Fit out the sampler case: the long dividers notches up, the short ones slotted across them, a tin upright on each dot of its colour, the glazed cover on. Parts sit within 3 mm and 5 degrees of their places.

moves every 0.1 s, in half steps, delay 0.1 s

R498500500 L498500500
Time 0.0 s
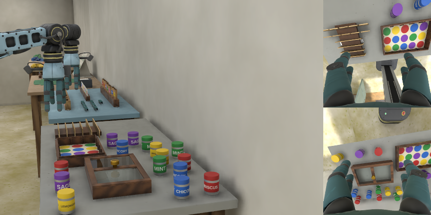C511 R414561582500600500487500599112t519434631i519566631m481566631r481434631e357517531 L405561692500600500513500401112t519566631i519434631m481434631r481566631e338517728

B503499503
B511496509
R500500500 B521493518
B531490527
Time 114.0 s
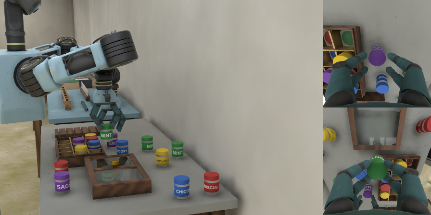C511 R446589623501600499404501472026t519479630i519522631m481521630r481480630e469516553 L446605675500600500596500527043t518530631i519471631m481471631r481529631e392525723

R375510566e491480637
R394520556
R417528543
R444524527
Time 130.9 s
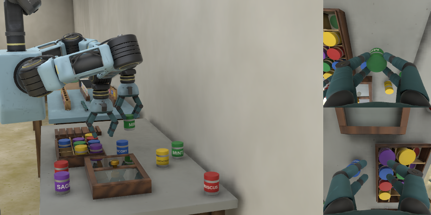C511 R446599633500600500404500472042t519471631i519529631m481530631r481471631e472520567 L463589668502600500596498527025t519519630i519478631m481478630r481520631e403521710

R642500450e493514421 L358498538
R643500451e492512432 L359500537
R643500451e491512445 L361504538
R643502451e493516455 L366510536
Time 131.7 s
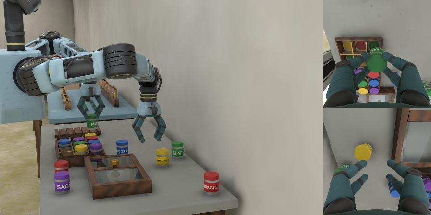C511 R490600618500600500404500472042t519471631i519529631m481530631r481471631e470526547 L424592679501600500596499527024t519519630i519478631m481478630r481520630e374518732

R553534479
hold
hold
hold
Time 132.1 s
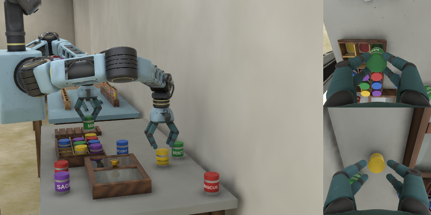C511 R499605615500600500404500472042t519471631i519529631m481530631r481471631e471528547 L422593679500600500596500527024t519519630i519478631m481478630r481520630e371519733

hold
hold
R501512498 L500514500
R504522497 L499530502
R504532497502502501500 L497546501
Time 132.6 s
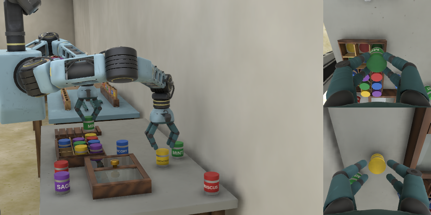C511 R499606614500600500404500472042t519471631i519529631m481530631r481471631e471528547 L422594679500600500596500527024t519519630i519478631m481478630r481520630e371519733

R501532498 L497554501
R498524499 L498558499t499490497i501519493m501519493r501482493
R497514501500500500500 L498558499
L496552498e517516498
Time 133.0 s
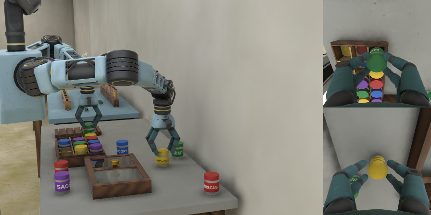C511 R500611614500600500404500473042t519471631i519529631m481530631r481471631e471530548 L422603679500600500596500527024t519519630i519478631m481478630r481520630e374523733

R498500499 L498542499
L498526499
hold
hold
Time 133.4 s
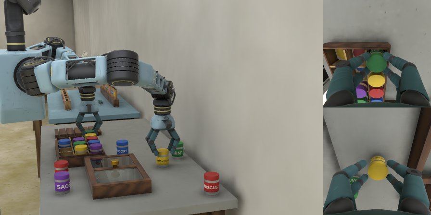C511 R500611614500600500404500473042t519471631i519529631m481530631r481471631e471530548 L422609679500600500596500527024t519519630i519478631m481478630r481520630e376525733

hold
R497500501t500505500i500494500m500495500r500504500 Lt499493498i501514495m501514495r501487495
R495502502 L498498499t500498500i500505499m500505499r500495499
Rt500505500i500494500m500495500r500504500 Lt500501500i500499500m500499500r500501500
R496502500500498500500t500505500i500494500m500495500r500504500 L497494501t500503500i500497500m500497500r500503500
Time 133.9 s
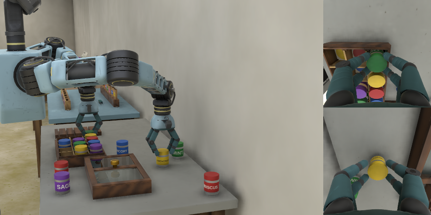C511 R500611614500600500404500473035t519474631i519525631m481527631r481473631e471530548 L422609679500600500596500527025t519520630i519478630m481478630r481521631e376525733

Rt500504500i500494500m500495500r500504500 L497474501t500504500i500495500m500495500r500504500
R497494501t500504500i500494500m500495500r500504500 L495452509t499508500i500493500m500493500r500507500
R496470500t500502499i500495498m500495498r500504499 L487444536m500495500
R492442502t500507498i500488495m500488496r500512497 L479448568i500497500m500498500
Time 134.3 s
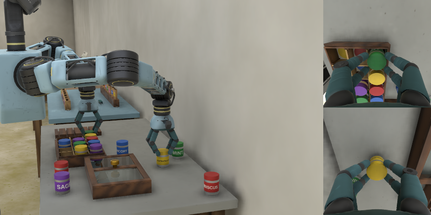C511 R499612614500600500404500472027t519478631i519521632m481523632r481475631e471531548 L422606680500600500596500527035t519525631i519473631m481473630r481525631e375524733

R475410512t500512496i500481492m500481493r500519494 L469466597
R455394523i500481492r500520493e491460495 L464482611
R428400540t499512496i500482493e492452507 L463494617
R403420552r500520493 L464500615
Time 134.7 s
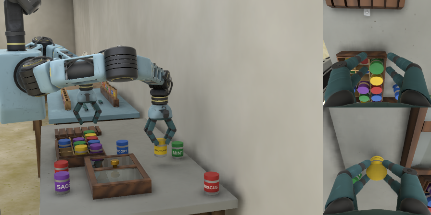C511 R497602616500600500404500472023t519480630i519519630m481521631r481477631e470527546 L419600690501600500596500527042t519529631i519470631m481470630r481529631e359525737

R386448563t499510496m500482493 L469504602
R374472568r500519493 L474506581
R367488571 L483504552
R365496572e506476576 L490502526
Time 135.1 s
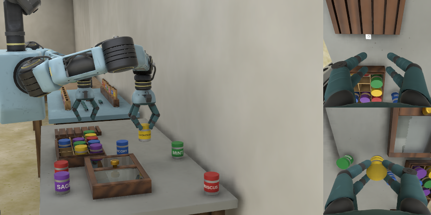C511 R483590624501600500404501472022t519481630i519518630m481521631r481477631e470521551 L414600707501600499596500527043t519529631i519470631m481470630r481529631e344530739

R365500572e503474586
R365500572e498476595
R365502572e493480604 L497500501
R364502574e487482607
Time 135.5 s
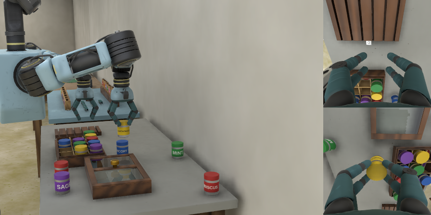C511 R460589637501600499404501472022t519481630i519518630m481521631r481477631e471517564 L413600712500600500596500527043t519529631i519470631m481470630r481529631e342531738

R362502573
R362502573
R362500573
R363500571e452494620
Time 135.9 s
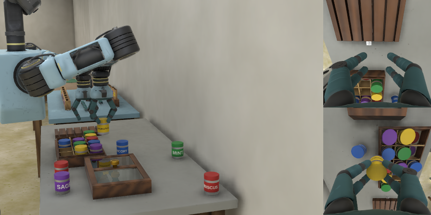C511 R439589649501600499404501472022t519481630i519518630m481521631r481477631e468514582 L412600713500600500596500527043t519529631i519470631m481470630r481529631e342531738

R363500571e442496619
R365502572e431500617
R365506572e422506612
R368510569 Le503496499
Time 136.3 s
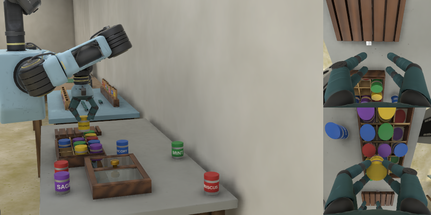C511 R421589659501600499404500472022t519481630i519518630m481521631r481477631e459513601 L413600713500600500596500527043t519529631i519470631m481470630r481529631e342531738

R386520558
R410528544
R442524527
hold
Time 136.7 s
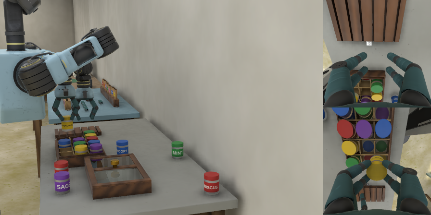C511 R400592670501600499404500472022t519481630i519518630m481521631r481477631e448515616 L412600713500600500596500527043t519529631i519470631m481470630r481529631e342531738

hold
R496502500
Rt499509497i500484494
hold
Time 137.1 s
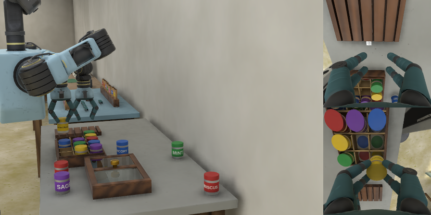C511 R396594672500600500404500472022t519481630i519518630m481521631r481477631e445516618 L412600713500600500596500527043t519529631i519470631m481470630r481529631e342531738

R499502497
R498514495
R498530495
R498546495
R498554495
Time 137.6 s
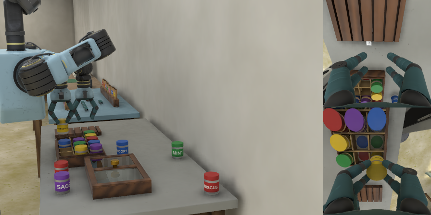C511 R396596672500600500404500472022t519480630i519518630m481521631r481477631e445517619 L412600713500600500596500527043t519529631i519470631m481470630r481529631e342531738

R497558496
R499558497
R499552497e502536508
R499542497e502538508
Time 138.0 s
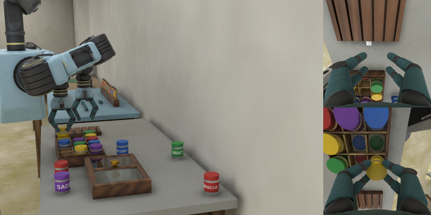C511 R396604672500600500404500472022t519480630i519518630m481521631r481477631e445522620 L412600713500600500596500527043t519529631i519470631m481470630r481529631e342531738

R499526497e505528503
hold
R499504497
hold
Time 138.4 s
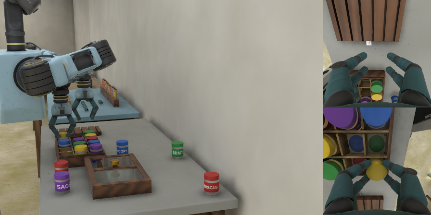C511 R396610672500600500404500472022t519480630i519518630m481521631r481477631e445526621 L412600713500600500596500527043t519529631i519470631m481470630r481529631e342531738

hold
Rt499507498i500488496m500486495r500515495
R500500500t500502500i500496499m500495499r500505499
Rt500499500i500501500m500501500r500499500
R501494498t500497500i500503500m500503500r500497500
R502472496500502500500t500495500i500504500m500505500r500495500
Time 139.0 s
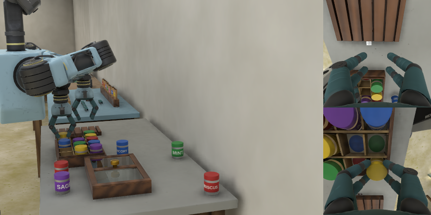C511 R396610672500600500404500472025t519479630i519520631m481523631r481476631e445526621 L412600713500600500596500527043t519529631i519470631m481470630r481529631e342531738

R508446489500504500500t499492500i500509500m500506500r500493500
R534438464501508498500t499493500r500495500
R562448436500512500500t499496501i500505500r500499500 L502498492
R587466416500518500500t500499501e574462411 L517496473
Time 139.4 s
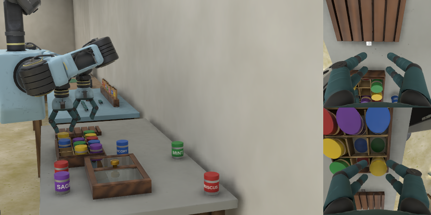C511 R398604671500600500403500474039t519472630i519527631m481528631r481470631e448523618 L412600713500600500596500527043t519529631i519470631m481470630r481529631e342531738

R599482404500520500500e578468395 L535494449
R604492397498520499500e572470386 L555492421
R605498396498520499500e566480379 L569494399e624456486
R608500395498520499500e557484371 L579498386e640458474
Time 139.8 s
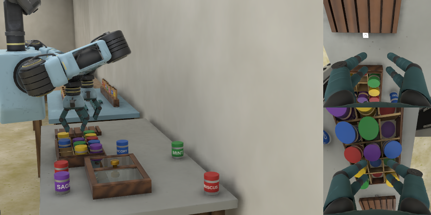C511 R414600655500600501401500485042t519471631i519529631m481529631r481470631e460518603 L418599705500600500596500527043t519529631i519470631m481470630r481529631e350528739

R606500394498520499500e549490365 L583498379e645466461
R605500396497522501500e539494357 L583500377e643476451
R605500396497522501500e528500353 L584498375e638484439
R605500396498522499500e516504351 L584500375e630490430
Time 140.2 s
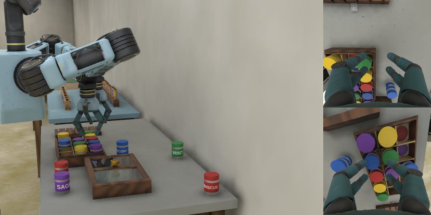C511 R431599639500600501400500496042t519471631i519529631m481529631r481471631e469516582 L431599687500600501596500527043t519529631i519470631m481470630r481529631e372522733

R605500396498520499500e503510349 L584500375
R604500397498520499500e492516352 L583498377
R604500397498520499500e481522355 L583500377
R604500397498520499500e471528361 L583504379
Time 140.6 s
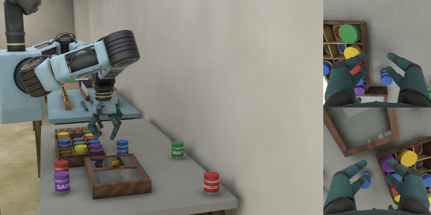C511 R449599623500600501400500507042t519471631i519529631m481529631r481471631e470517558 L445599668499600501596500527043t519529631i519470631m481470630r481529631e393521721

R604500397498520499500e463542363 L578512383
R604500397498520499500e456554376 L565526403
R605500396498522499500e451556389 L547536427
R604500397498522499500e448552403 L528532458
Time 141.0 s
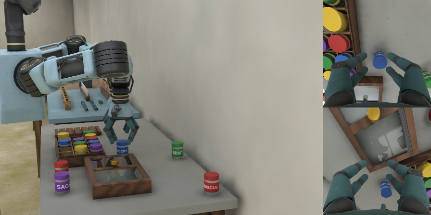C511 R465599607500600501402499518042t519471631i519529631m481529631r481471631e465523536 L457602650499600500596501527043t519529631i519470631m481470630r481529631e407523706

R604500397498522499500e450550420
R604500397496520498500
R605500396496520498500
R605500396496520498500
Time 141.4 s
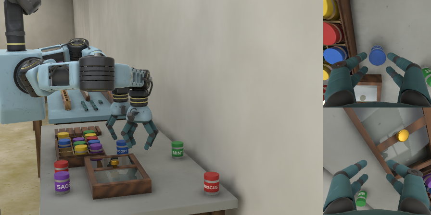C511 R482599592500600501404499529042t519471631i519529631m481529631r481471631e457531521 L460605646500600500596500527043t519529631i519470631m481470630r481529631e411526700

R605502396498522499500
R605500396498522499500
R607500397498522499500
R604500397498520499500
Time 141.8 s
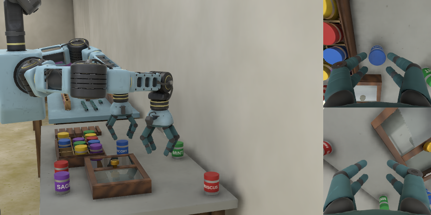C511 R499599576499600501408499540042t519471631i519529631m481529631r481471631e452535516 L460605646500600500596500527043t519529631i519470631m481470630r481529631e411526700

R606500398498520499500
R605498400497520496500e515488518
R601500403497520496500
R589500412497518496500
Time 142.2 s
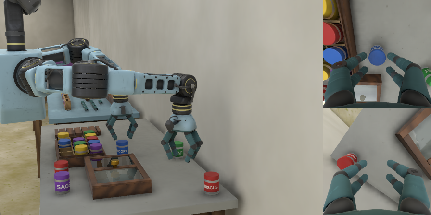C511 R516600560499600501413499550042t519471631i519529631m481529631r481471631e453535517 L460605646500600500596500527043t519529631i519470631m481470630r481529631e411526700

R572502428499514497500
R547502453
R525500475
hold
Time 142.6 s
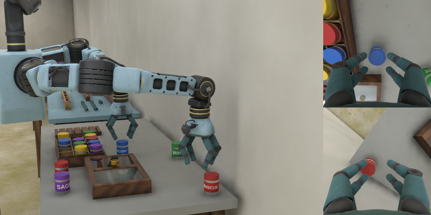C511 R527600549499600501417499556042t519471631i519529631m481529631r481471631e457533521 L460605646500600500596500527043t519529631i519470631m481470630r481529631e411527700

hold
R498498499498500499500
hold
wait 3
R496498503
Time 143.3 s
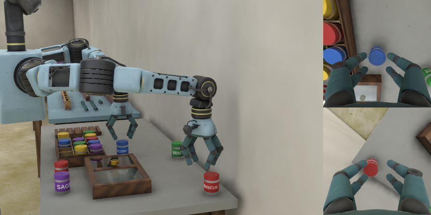C511 R528600548500600500417500556042t519471631i519529631m481529631r481471631e457533521 L460605646500600500596500527043t519529631i519470631m481470630r481529631e411527700

hold
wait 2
L497512501
L497522501
L497530501
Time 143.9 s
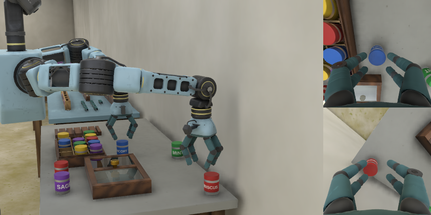C511 R528600548500600500417500556042t519471631i519529631m481529631r481471631e457533521 L460605646500600500596500527043t519529631i519470631m481470630r481529631e411527700

L498530504
L498524504
hold
hold
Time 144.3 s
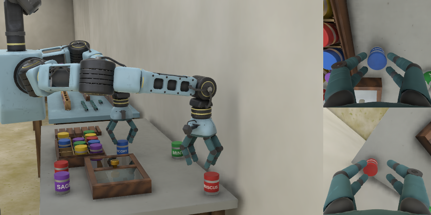C511 R528600548500600500417500556042t519471631i519529631m481529631r481471631e457533521 L460610647500600500596500527043t519529631i519470631m481470630r481529631e412529700

hold
hold
R515508506 L496500498t500496500i500504500m500504500r500495500
R531518510 L496502498498502499500
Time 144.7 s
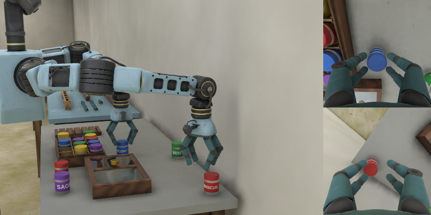C511 R528600548500600500417500556042t519471631i519529631m481529631r481471631e457533521 L460611647500600500596500527043t519529631i519470631m481470630r481529631e412529700

R542526514 Lt500496500i500504500
R544528515 L497504501t500496500i500504500m500504500r500495500
R531520510 L497502501t500496500i500504500
R517510507 L497494501t500496500i500504500m500504500r500496500
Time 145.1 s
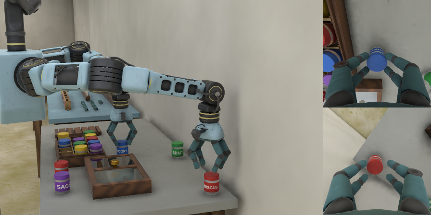C511 R535604550499600500417499556042t519471631i519529631m481529631r481471631e462534528 L460611646500600499596500527032t519524631i519475631m481475630r481523631e412530700

L497474501t500501500i500499500r500501500
L492448502t500499500i500504499r500496499
L480420507t500493498i500512497m500510498r500489497
L464402512t500490497i500514496m500512496r500485495
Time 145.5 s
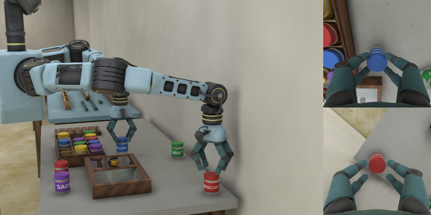C511 R536605551500600500417500556042t519471631i519529631m481529631r481471631e464534530 L460607646501600499596500527030t519523631i519477631m481477631r481522631e411528701

L437402523i500514496m500513496r500486495
L415416531t500491497i500515495m500514495r500485495
L393440537t500490497i500517494m500516494r500483494
L381462542501500503500i500518494m500517494r500482494
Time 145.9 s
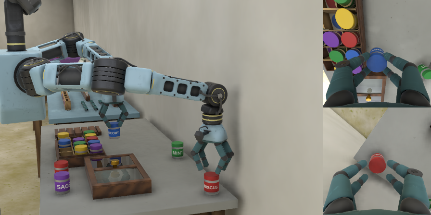C511 R536605551500600500417500556042t519471631i519529631m481529631r481471631e464534530 L450592650501600499596499527026t519521630i519478631m481478630r481520630e405520708

L373482544
L369494547
L369504544
L374510543e418494558
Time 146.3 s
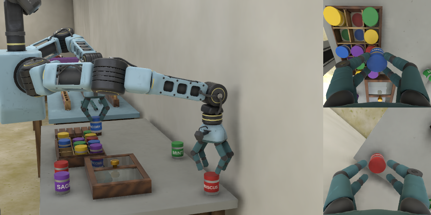C511 R536605551500600500417500556042t519471631i519529631m481529631r481471631e464534530 L431589657501600499596499527026t519520630i519478630m481479630r481520630e393515719

L391520536
L417526527
L447524517
L473514508
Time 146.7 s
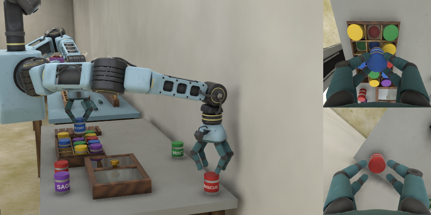C511 R536605551500600500417500556042t519471631i519529631m481529631r481471631e464534530 L415592662501600499596499527026t519520630i519478630m481479630r481520630e381515727

Lt499492498i500515495m500514496r500485495
Lt499494499i500512497m500511497r500488496
L496500500
hold
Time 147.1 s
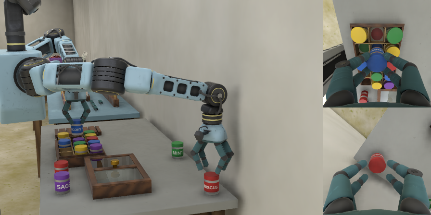C511 R536605551500600500417500556042t519471631i519529631m481529631r481471631e464534530 L413593663500600500596500527026t519521630i519478631m481478630r481520631e380516728

R497500501 L497502501i500512496
R498510499 L497516501
R496520498 L498530499
R498528499 L496546498
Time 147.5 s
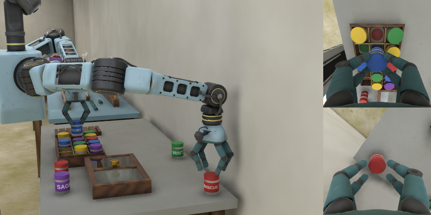C511 R536606551500600500417500556042t519471631i519529631m481529631r481471631e464534530 L413594663500600500596500527026t519521631i519478631m481478630r481520631e380516728

R498530499 L496554498
R497522501 L498556499t500493498i500513496m500512496r500487496
L497556501t500492497i500515495m500514495r500485495
R497504501 L497550501501500498500t500490497i500517494m500516494r500483494
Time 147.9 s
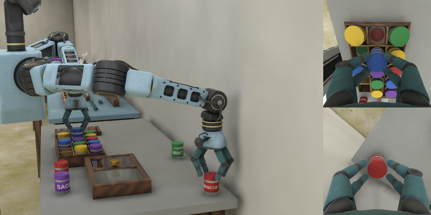C511 R536610551500600500417500556042t519471631i519529631m481529631r481471631e464536531 L413602663500600500596500527026t519521630i519478631m481478630r481520631e383520728

L497540501i501518493m501517494r501482493
R498500499 L496526500t499490497e512506495
Lt499492498i501515495m501514496r501485495
Lt499494498i501512496m501511497r501488496
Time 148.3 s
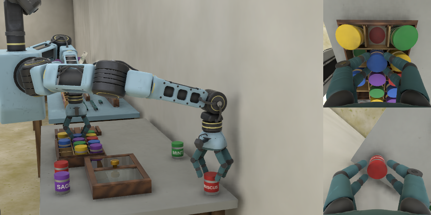C511 R536611551500600500417500556042t519471631i519529631m481529631r481471631e465536531 L413609663500600500596500527025t519520630i519479630m481479630r481520631e386523727

Li501512496m501511497r501488496
Li501512496r501488496
Li501512496m501511496r501488496
Rt500505500i500496500m500496500r500504500 Lt500495498i501509497m501508497r501491497
R497500501 Lt500498499i500503499m500503499r500497499
R496502503t500505500i500496500m500496500r500504500 L500498500t500501500i500499500m500499500r500501500
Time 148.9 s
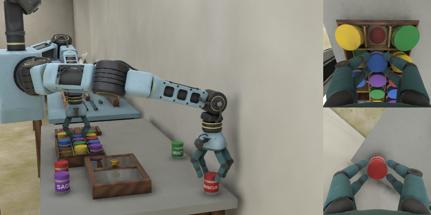C511 R536611551500600500417500556042t519471631i519529631m481529631r481471631e465536531 L413609663500600500596500527026t519521630i519478630m481478630r481520631e386522727

Rt500505500i500496500m500496500r500504500 Lt500503500i500497500m500497500r500503500
R497502501t500505500i500496500m500496500r500504500 L499492502t500505500i500495500m500495500r500505500
Rt500505500i500496500m500496500r500504500 L497470505t500507500i500494500m500493500r500508500
R497494501t500499500i500501500m500501500r500504500 L497448514t500506500m500495500
